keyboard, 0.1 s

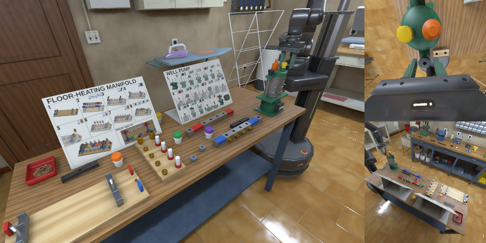R 560 261 973, 0 100 0, -54 0 84, 43. Base. Camera 1297, -2 52 85, 100 4 0

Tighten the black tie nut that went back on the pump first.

-
